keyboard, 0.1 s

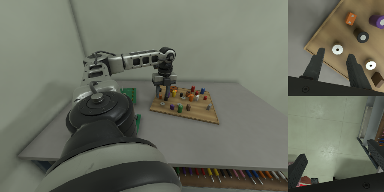R 358 31 -179, 0 100 0, -31 0 95, 110. L 99 329 510, 0 100 0, 98 0 18, 41. Base. Head 72 33. Camera 405, 0 55 84, 100 0 0

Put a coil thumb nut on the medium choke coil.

L> d3 f2 s1 q1
